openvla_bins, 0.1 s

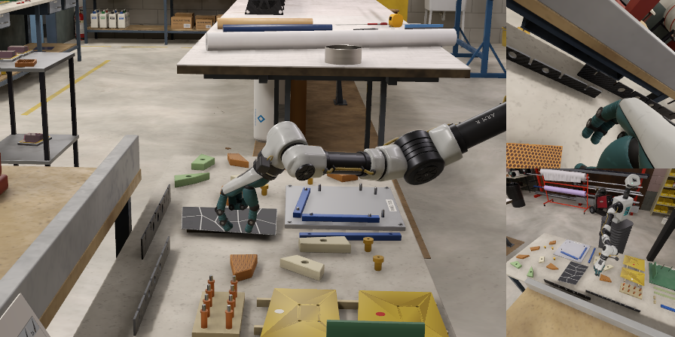R -32 126 1819, -1 96 27, -94 -9 33, 32, tips 15 24 125, 24 70 125, 7 71 126, -10 40 66, -21 39 59. Base. Camera 1473, 1 -96 -27

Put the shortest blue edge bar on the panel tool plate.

128 128 128 128 128 128 84 128 128 128 128 128 128 128 128 128 128 128 128 128 128 128 147 131 132
